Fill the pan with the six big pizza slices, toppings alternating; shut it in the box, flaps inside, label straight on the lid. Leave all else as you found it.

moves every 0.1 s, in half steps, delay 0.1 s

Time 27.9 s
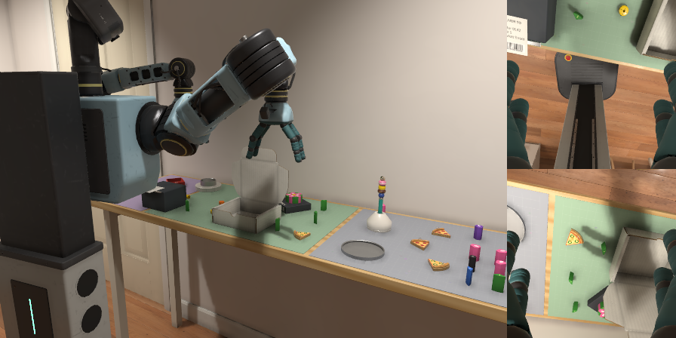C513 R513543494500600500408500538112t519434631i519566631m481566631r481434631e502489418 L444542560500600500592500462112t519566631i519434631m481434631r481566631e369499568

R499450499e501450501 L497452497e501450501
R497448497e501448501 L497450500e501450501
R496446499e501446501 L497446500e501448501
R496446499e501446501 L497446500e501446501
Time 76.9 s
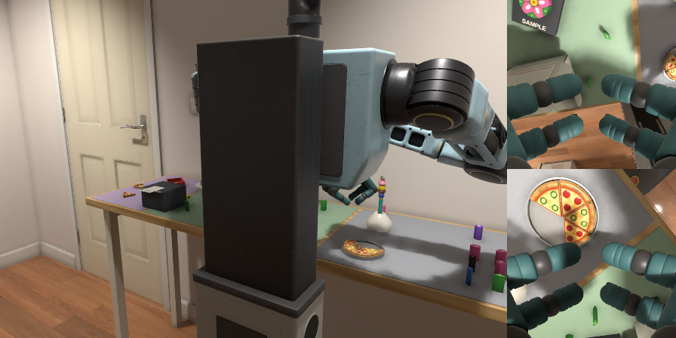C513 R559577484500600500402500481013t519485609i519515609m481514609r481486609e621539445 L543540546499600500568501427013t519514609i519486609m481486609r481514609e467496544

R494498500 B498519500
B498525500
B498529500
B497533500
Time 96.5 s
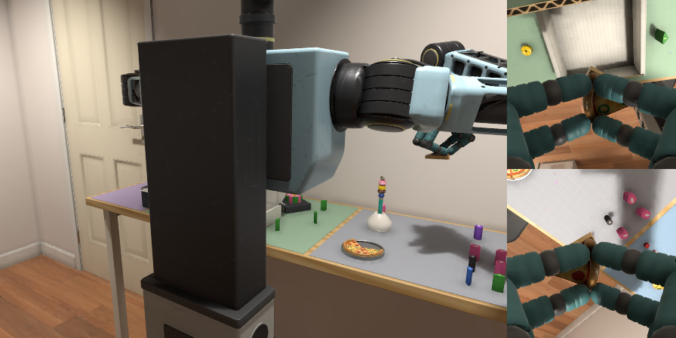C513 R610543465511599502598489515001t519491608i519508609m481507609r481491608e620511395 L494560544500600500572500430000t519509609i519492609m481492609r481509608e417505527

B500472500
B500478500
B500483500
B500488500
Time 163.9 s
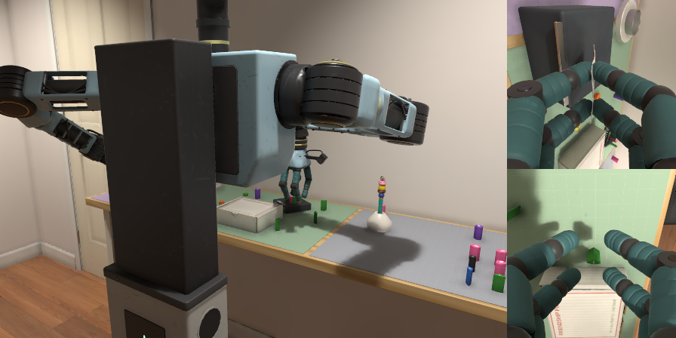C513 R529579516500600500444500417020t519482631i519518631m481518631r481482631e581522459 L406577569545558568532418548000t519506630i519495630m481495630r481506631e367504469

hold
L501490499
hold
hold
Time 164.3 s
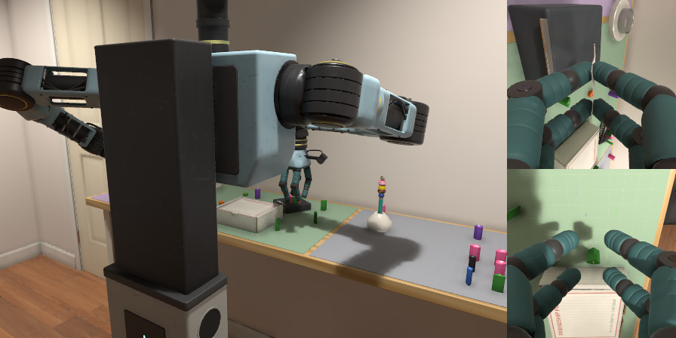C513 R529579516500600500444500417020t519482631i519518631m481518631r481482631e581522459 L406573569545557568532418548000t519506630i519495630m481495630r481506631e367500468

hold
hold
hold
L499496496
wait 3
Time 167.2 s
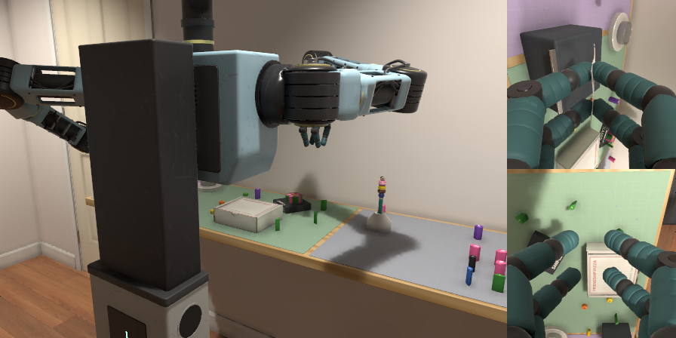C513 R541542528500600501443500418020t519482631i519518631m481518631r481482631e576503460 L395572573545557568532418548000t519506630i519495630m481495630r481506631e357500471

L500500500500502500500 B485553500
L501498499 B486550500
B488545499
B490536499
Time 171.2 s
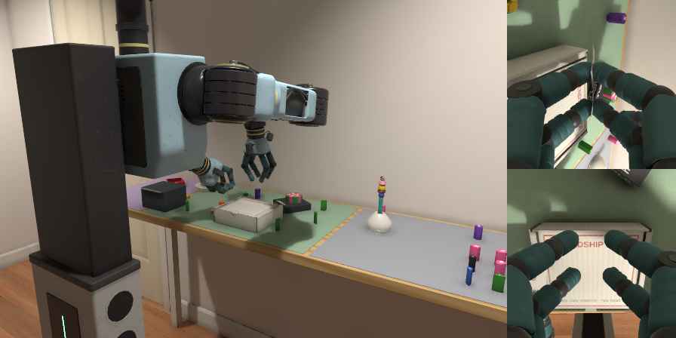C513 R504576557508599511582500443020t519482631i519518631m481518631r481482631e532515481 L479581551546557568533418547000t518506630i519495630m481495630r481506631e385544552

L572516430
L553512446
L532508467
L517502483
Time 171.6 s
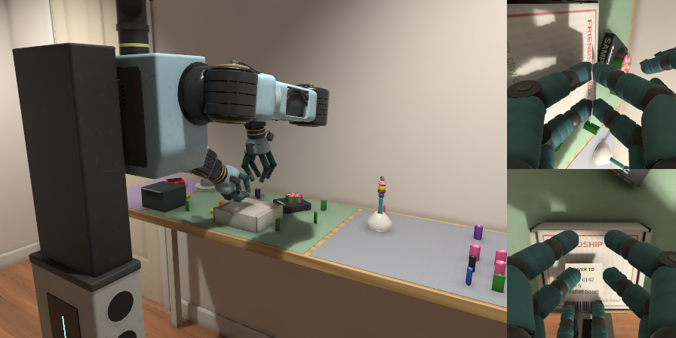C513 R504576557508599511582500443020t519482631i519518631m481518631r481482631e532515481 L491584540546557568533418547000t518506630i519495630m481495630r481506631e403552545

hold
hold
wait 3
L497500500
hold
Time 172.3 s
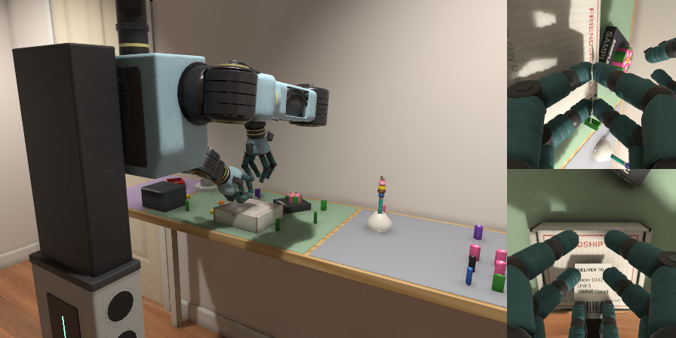C513 R504576557508599511582500443020t519482631i519518631m481518631r481482631e532515481 L492584539546558567533418547000t518506630i519495630m481495630r481506631e403552545

hold
hold
hold
R494508497501502501500 L499506504
R490520493 L496514510500502500500
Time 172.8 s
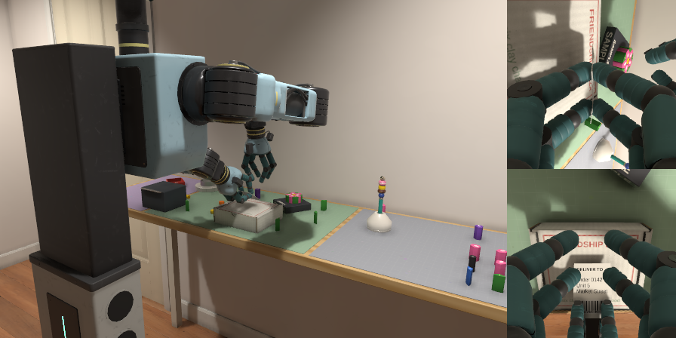C513 R504576557508599511582500443020t519482631i519518631m481518631r481482631e532515481 L492585539546558567533418547000t518506630i519495630m481495630r481506631e403552545

R486532489 L497522511499502501500
R487542485 L499524507494502503500
R487548482 L499522501487502507500
R487548482 L499520499485500510500
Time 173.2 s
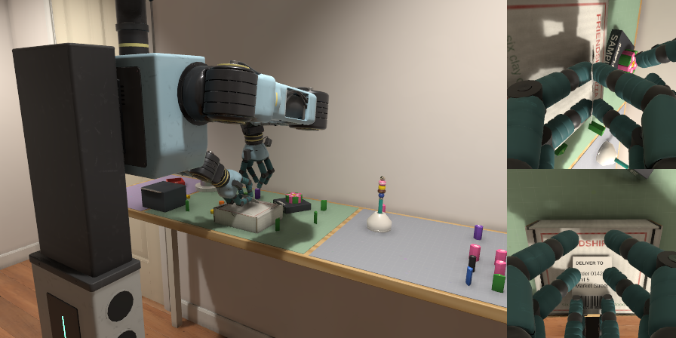C513 R502582555508599512582501442020t519482631i519518631m481518631r481482631e532518481 L492589541546560565535420549000t518506630i519495630m481495630r481506631e402552545

R487546482 L499518496483500511500
R489542483 L497514494485500510500
R493534487 L499506496489500509500
R494528492
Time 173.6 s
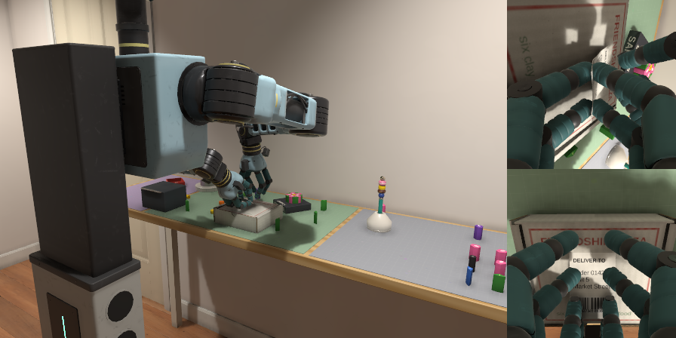C513 R500589553508599512582501442020t519482631i519518631m481518631r481482631e532520480 L491591540543568560539426555000t518506630i519495630m481495630r481506631e402552545

R497522497
R499518499
R499516499
R499512499
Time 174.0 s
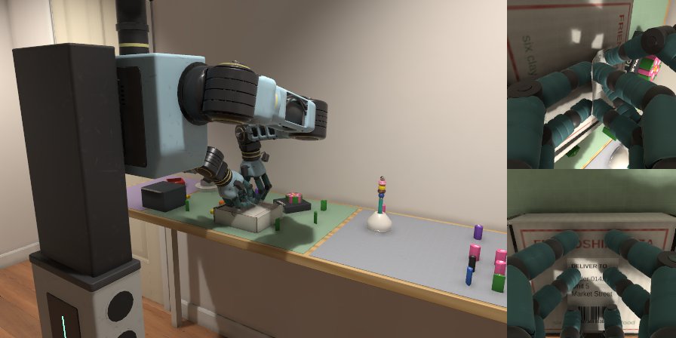C513 R500593553508599512582501442020t519482631i519518631m481518631r481482631e531523480 L491591540541569559540428557000t518506630i519495630m481495630r481506631e402552545

hold
hold
hold
Lt500494497i500509496m500511495r500487493
Lt500500501i500499500m500500501r500501500
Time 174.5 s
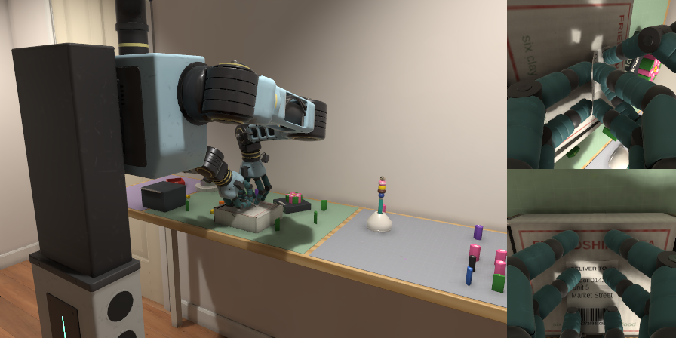C513 R500593553507599511582500442020t519482631i519518631m481518631r481482631e531523480 L491592540541569559540428557000t518506630i519495630m481495630r481506631e402552545

Lt500502500i500498500m500498500r500502500
Lt500504500i500496500m500496500r500504500
L499500499t500507500i500493500m500491500r500507500
Lt500507500i500493500m500490499
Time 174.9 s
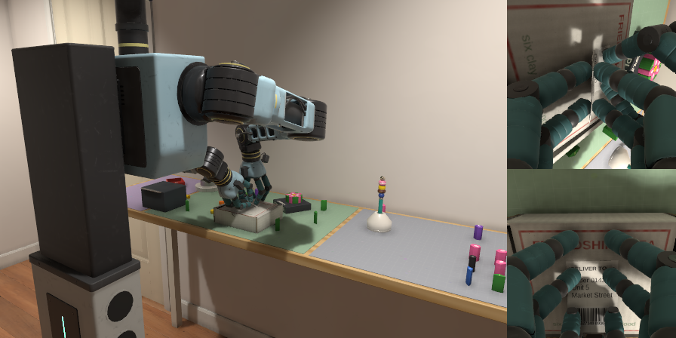C513 R500593553507599511582500442020t519482631i519518631m481518631r481482631e531523480 L491591540541569559540428557002t518510630i519492630m481492631r481509631e402552545

Rr500499500 Lt500504501i500494501m500491500
Lm500494500
R500506497 L497498494
L491496486
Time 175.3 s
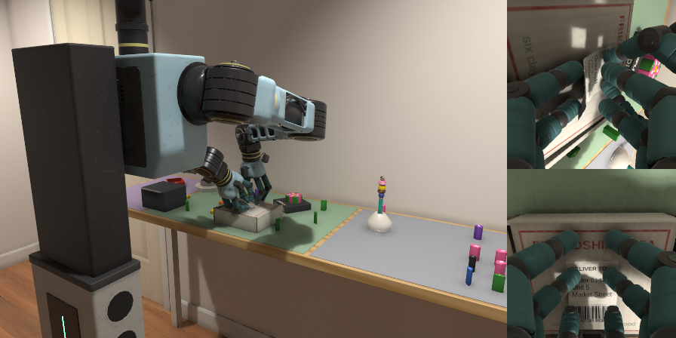C513 R500593553508599511582500442020t519482631i519518631m481518631r481482631e531523480 L491592540541569559540428557013t518515631i519486631m481482631r481515631e402552545

Rm500501501 L483496475
R499508499 L476494459m500500499
L470492451
Rr500499501 L464488445m500501500
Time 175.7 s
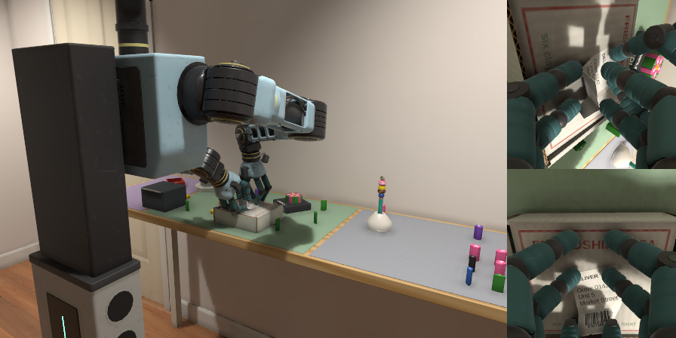C513 R500593553507599511582500442020t519482631i519518631m481516630r481482631e531523480 L488591537541569559540428556014t518515631i519485631m481482631r481515631e401552545

Rm500503502 L461484445m500502500
Rm500504502 L463478449
L459468465494500503500t500506500i500494500m500496500r500506500
R500508497m500505502 L448456490489500509500
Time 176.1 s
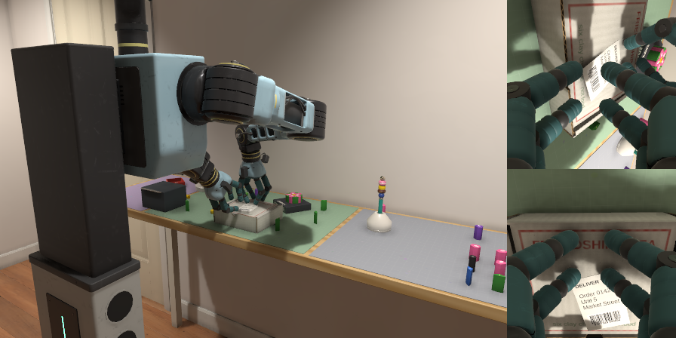C513 R500593553507599511582500442020t519482631i519518631m481516630r481482631e531523480 L482588528542569559540428557014t518515631i519485631m481484631r481515631e400554543

L435448512480500514500t500511500i500489500m500490501r500511500
L428442525476500519500m500492500
Rm500506503 L425440527473500519500t500509500i500490500m500490500r500510500
L424440529475500520500t500508500i500491500m500491500r500509500
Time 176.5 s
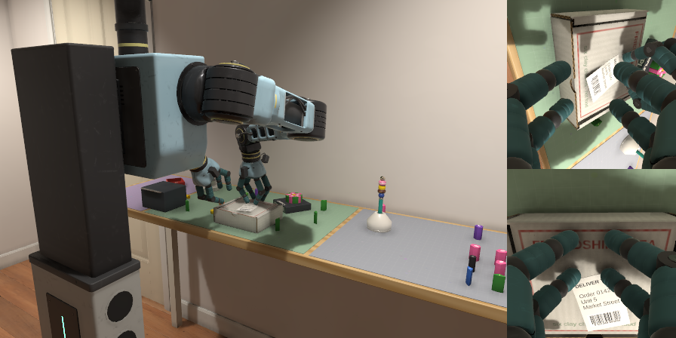C513 R500593553507599511582501442020t519482631i519518631m481516630r481482631e531523480 L472580529536578551545438564035t518526631i519475631m481475631r481525631e394552546

Rm500507503 L437450525479500516500
L461468514
Rm500508503 L482484507494500506500
hold
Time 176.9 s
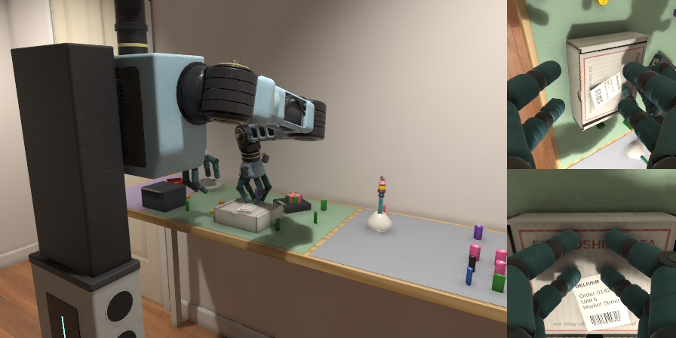C513 R500593553508599511582500442020t519482631i519518631m481516631r481482631e531523480 L462573533530586541550449570049t518533631i519468631m481468631r481533631e385547550

Rm500508503
Rm500509503
L504502499t500495500i500505500m500505500r500495500
Rm500510503 L527508496504500501500
Rr500498500 L552514490509500506500t500495500i500505500m500505500r500495500
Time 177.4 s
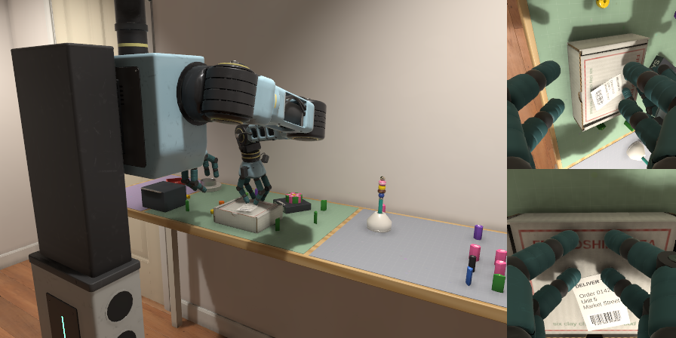C513 R500593553508599511582500442020t519482631i519518631m481516631r481482631e531523480 L462573533529586541550449570048t518532631i519468631m481468631r481532631e385546550

L572520487513500507500t500495500i500505500m500505500r500495500
Rm500510503 L580522484513500507500t500494500i500505500m500505500r500495500
Rr500501500 L583522484513500507500t500494500i500505500m500505500r500495500
Rr500501500 L580522484513500507500t500494500i500506500m500505500r500494500
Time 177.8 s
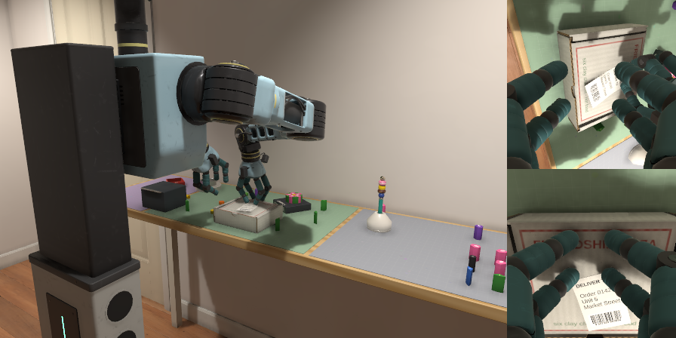C513 R500593553508599511582500442020t519482631i519518631m481517631r481481631e531523480 L472576532526585546552447568035t518525631i519474631m481474631r481526631e397549548

Rm500511503 L579522485513502507500t500494500i500505500m500505500r500495500
L573522485511502506500t500494500i500505500m500505500r500495500
L565524491510502504500t500494500i500505500m500505500r500495500
Rm500512503 L557528497509500503500t500494500i500505500m500505500r500495500
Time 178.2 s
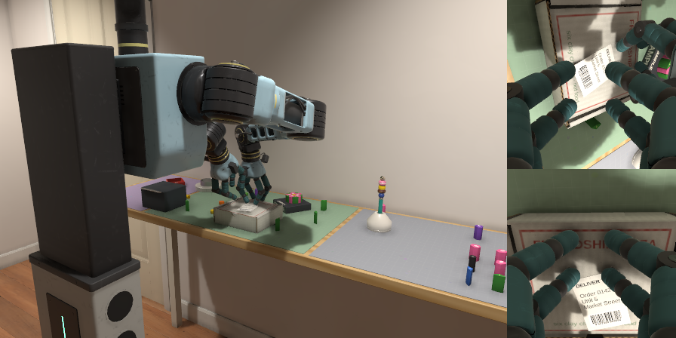C513 R500593553508599511582500442020t519482631i519518631m481517631r481482631e531523480 L486580529522582552554445563020t518517631i519481631m481480631r481520631e414549543

L548532502t500494500i500505500m500505500r500495500
L541534507t500494500i500505500m500505500r500495500
Rm500513503 L535534510t500494500i500505500m500505500r500495500
L527532510t500494500i500505500m500505500r500495500
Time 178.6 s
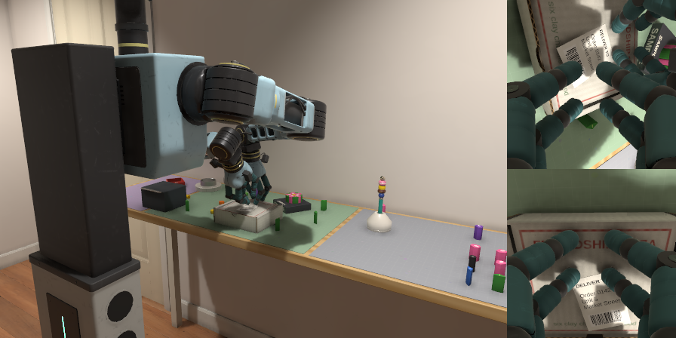C513 R500593553508599511582500442020t519482631i519518631m481517631r481482631e531523480 L493584530521581555555444562009t518510631i519486631m481485631r481515631e419549541

L520530508i500505500m500505500r500495500
Rm500514503 L513526507i500505500m500505500r500495500
L507524507i500506500m500505500r500495500
L504520507t500498499i500502499m500501499r500499499
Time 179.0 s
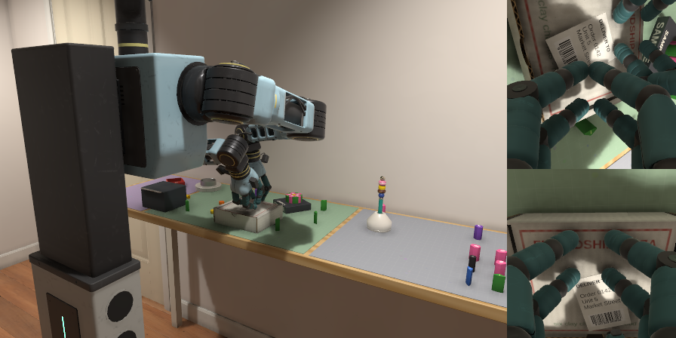C513 R500593553508599511582500442020t519482631i519518631m481517631r481482631e531523480 L497590531521581555555444562000t518505632i519491632m481491631r481509631e420549540

L500514506t500494497i500508496m500507497r500493497
Rm500514503 L494506506t500495498i500506497m500505498r500495498
L492502506
Rm500515503 L490500504
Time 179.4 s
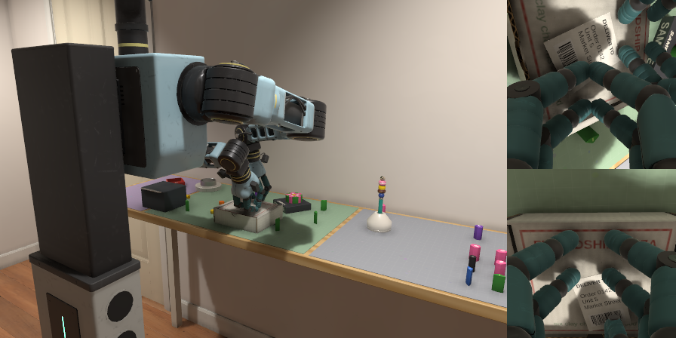C513 R500593553508599511582500442020t519482631i519518631m481517631r481482631e531523480 L497592532521581555555444562000t518504631i519492631m481494631r481506631e419550540

L490500504r500496498
L489500506
L492500506t500497498i500505498
Rm500515503 L493500504
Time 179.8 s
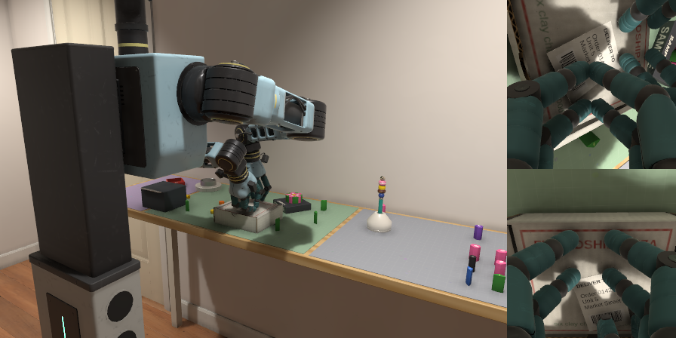C513 R500593553507599511582500442020t519482631i519518631m481517631r481482631e531523480 L496592534522581555555443562000t518504631i519492631m481494631r481506631e417550541

hold
hold
Lt500497499
hold
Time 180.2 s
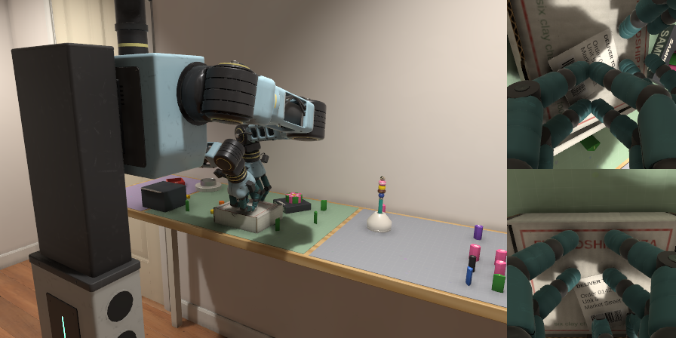C513 R500593553507599511582500442020t519482631i519518631m481518631r481482631e531523480 L495592534522581555555443562000t518505631i519492631m481494631r481506631e416550541

L500500500m500503498
Lt500498498i500504497
Rm500515504
Lt500498499i500504498
hold
L501500499
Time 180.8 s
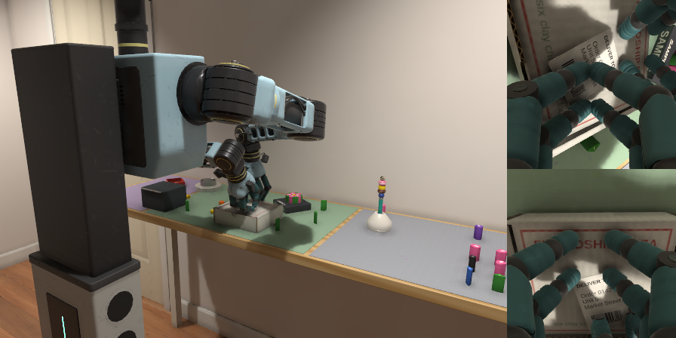C513 R500593553507599511582500442020t519482631i519518631m481518631r481482631e531523480 L495592534522581555555443562000t518505630i519492630m481493630r481506630e416550541

hold
hold
R503510497499500501500 L499490496t500499499i500503499m500503499r500498499
R503510497496500504500 L496482493497496497500t500503500i500499500m500499500r500501500
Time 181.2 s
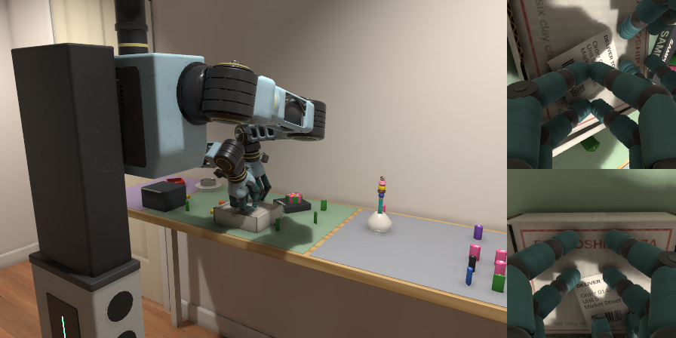C513 R500593553507599511582500442020t519482631i519518631m481518631r481482631e531523480 L495592534522581555555444562000t518505631i519492631m481493630r481506630e416550541

R503510497493500507500 L494480492491482489500t500508500i500495500m500495500r500505500
R503508497492500509500 L494484492483466478500t500509501i500493501m500493501r500507501
R503508497490500507500 L494486492473444462500t500508500i500493500m500493500r500507500
R503508497492500506500 L493488493466426452500t500506500i500494500m500493500r500507500
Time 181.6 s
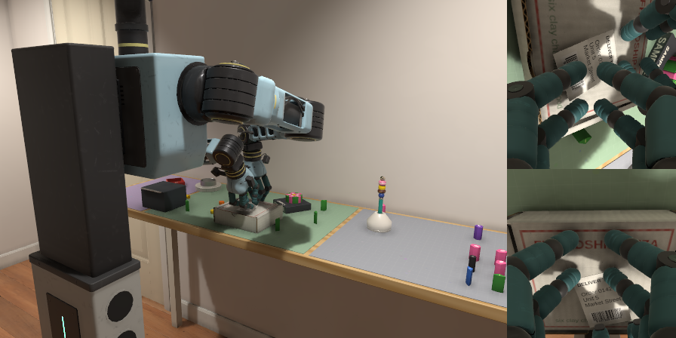C513 R500593553504600507582501442020t519482631i519518631m481519631r481482631e530523481 L494590533522582552543444571010t518513631i519487631m481488631r481511631e416551541

R503508497492500506500 L493490496464418448500t500504500i500495500m500495500r500505500
R503508497492500506500 L494492497464420451500t500505500i500495500m500494500r500506500
L494494500467422456500
Rm500512502 L496496501469424461500t500504500i500496500m500495500r500505500
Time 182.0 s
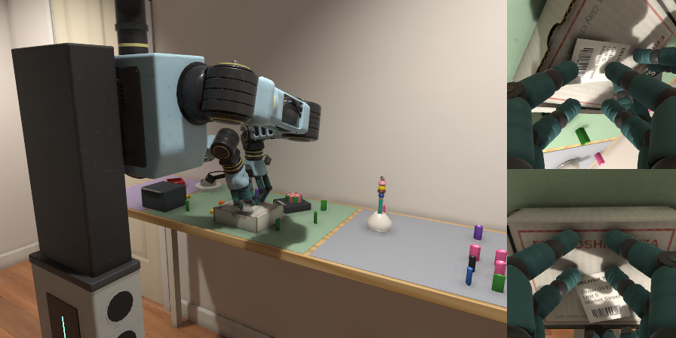C513 R500594553500600501581500442020t519482631i519518631m481520632r481482631e528523482 L493588532524586545491456589022t518519631i519481631m481482631r481518631e411557536

L499498504471426466500
Rm500511502 L501500507474428472500t500504500i500496500m500496500r500504500
Rm500509502 L501502510474428478500r500503500
L504504510476430482500t500504500i500496500m500496500r500504500
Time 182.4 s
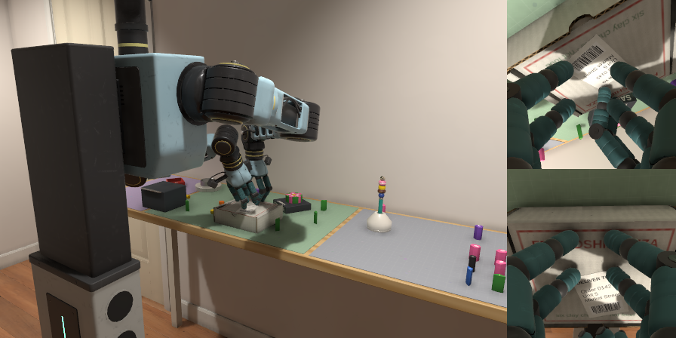C513 R500594553500600500581500442020t519482631i519518631m481521632r481482631e527524483 L492588533522589540448476582030t518523631i519477631m481477631r481522631e410562530

Rm500508501 L504504513476430487500
Rm500507501 L506504514476432487500t500504500i500496500m500496500r500505500
L506504514476432490500
Rm500506501 L503504514477436489500
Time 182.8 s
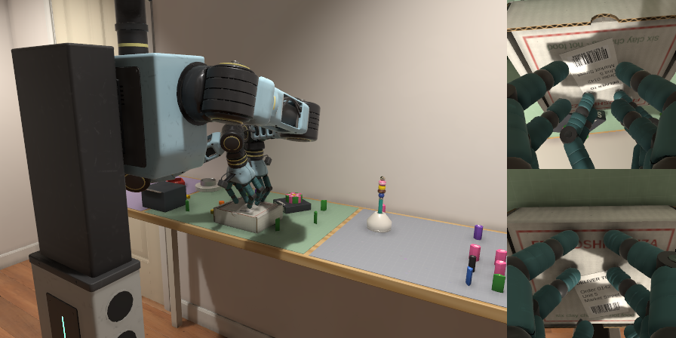C513 R500594553500600500581500442019t519482631i519518631m481521632r481482631e527524483 L493589536515593534418492557038t518527631i519473631m481473631r481527631e413564524

Rm500505501 L501504510484454493500r500501500
Rm500504501 Li500499500m500499500
hold
Rm500503501 L500498500500496500500
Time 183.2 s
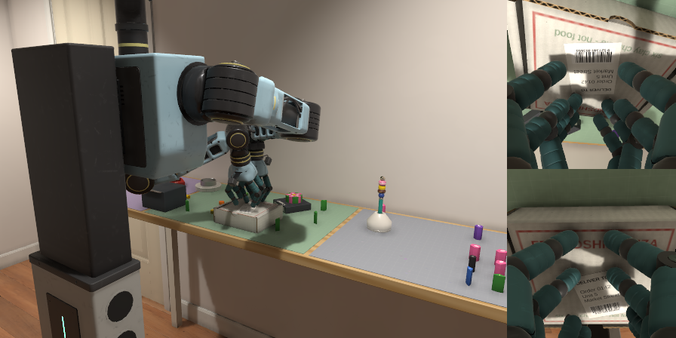C513 R500594553500600501581500442019t519482631i519517631m481521632r481482631e527524483 L493589537510595529406499535041t518529631i519472631m481472631r481528631e416564520

hold
Ri500502500m500502501
Rm500501501
R501506499501500501500i500502501 L500500497503500497500
R500506497504500499500m500500501 L499500496507502496500
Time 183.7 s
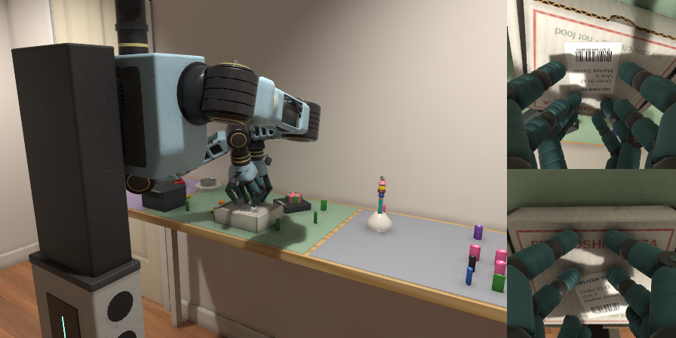C513 R500594553500600501581500442020t519482631i519518631m481521632r481482631e527524483 L493589537510595529406499534041t518529631i519472631m481472631r481528631e417564520

R500506497508500494500 L499498496510502496500
R500506497511500491500m500499501 L497498494513500496500
R499506499515500490500m500499500 L497498494511500497500
R499506499515500490500i500499499 L499500496510500496500
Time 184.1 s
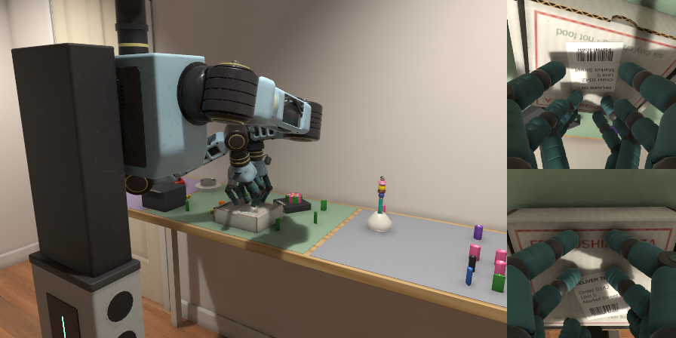C513 R500594552503600504581500442021t519482631i519519632m481519632r481482631e529523481 L493589537513593535406500535041t518529631i519472631m481472631r481528631e415565520

R497506500514500491500
R497508500510500496500m500499501 L499500499504500499500
hold
R499508501
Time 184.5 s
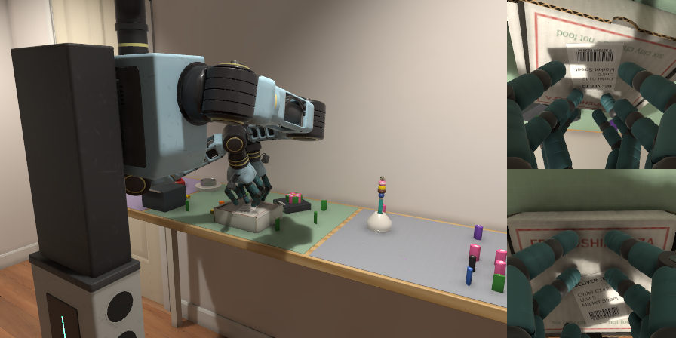C513 R500593552508599510582500442020t519482631i519518631m481519631r481482631e530523480 L493589536514591538406500535041t518529631i519472631m481472631r481528631e414565520

Rm500498501
L499500501
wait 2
Rm500497501
hold
L499500501
L497500503
Rm500497500
hold
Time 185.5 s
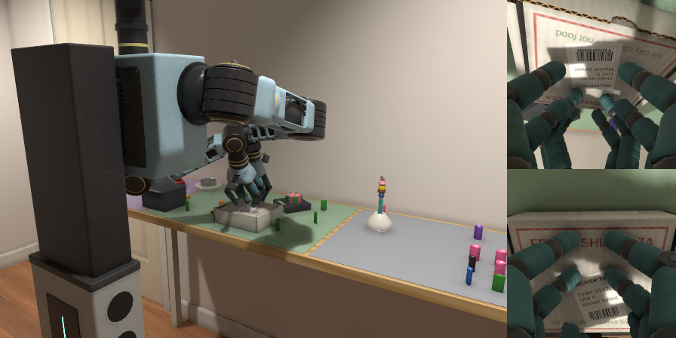C513 R500593552508599511582500442020t519482631i519518631m481519631r481482631e531523480 L493589536514591538406500535041t518529631i519472631m481472631r481528631e414565520

Rm500496500
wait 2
R499504501 L494496489506526511500t500501500i500499500m500499500r500501500
R499498501 L490490479513550524500t500502500i500498500m500498500r500502500
R499494504501500501500m500496500 L488488475517566531500
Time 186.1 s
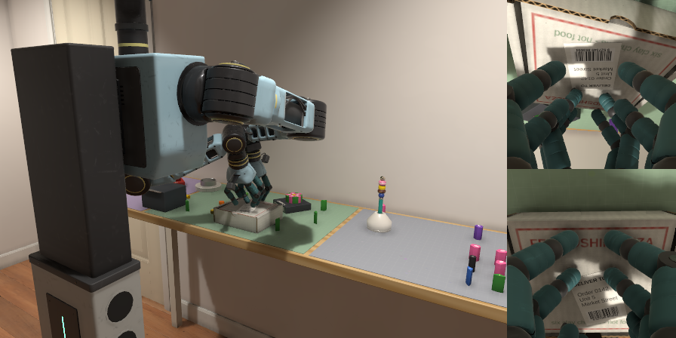C513 R500593552508599511582500442020t519482631i519518631m481518631r481482631e531523480 L493588535514591539409496541042t518529631i519471631m481471631r481529631e414565522

R500490506500500503500 L487488473517570534500t500502500i500497500m500497500r500503500
R503490508494500506500 L490490473519572535500i500498500m500498500r500502500
R507492510490500507500m500502500 L488494475519574535500t500502500i500497500m500498500r500502500
R507500510 L491500477519578538500i500498500m500498500r500502500
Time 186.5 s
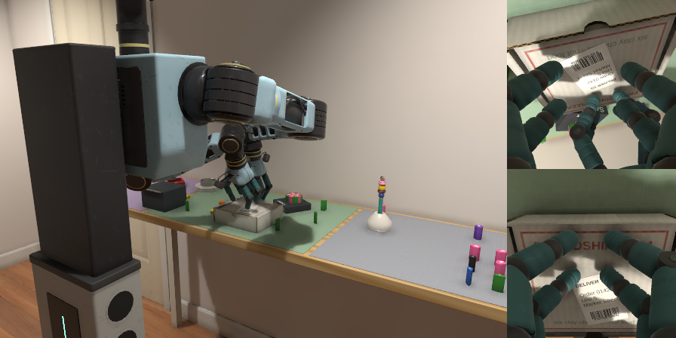C513 R501592553506599510582501442020t519482631i519518631m481515631r481482631e531522481 L491587532513590543430478568046t518531631i519469631m481469631r481531631e414563526

R506506508m500503500 L494508480522584541500t500502500i500498500m500498500r500502500
R501510504 L494514483523590545500m500498500r500502500
R500512500 L496518484523594545500t500502500i500498500m500498500r500502500
R500510497 L494520486520584539500r500502500
